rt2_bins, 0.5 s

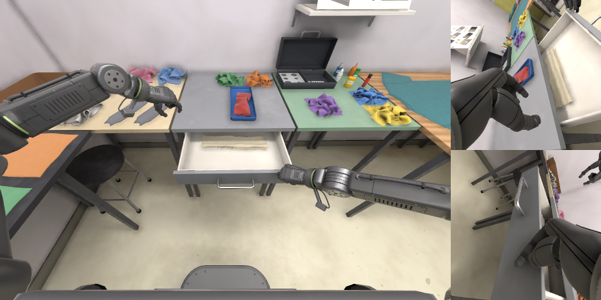R 454 -221 725, 46 0 -89, 27 95 15, 0, tips 10 51 97, 19 19 92, 5 39 53, -9 36 48, -18 35 43. L 600 188 932, 34 0 -94, -32 94 -11, 22, tips 13 -15 104, 13 -64 105, 5 -37 62, -8 -34 55, -18 -33 50. Base. Head 0 49. Camera 130 -1 1268, 66 0 -75, 0 -100 0

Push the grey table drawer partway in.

0 127 128 129 128 128 128 254 123 106 144 124 148 145 128 131 127 128 129 126 128 129 127 128 128 128 128 128 128 184 128 128 128 128 128 128 128 128 128 128 128 128 128 128 128 128 128 128 128 128
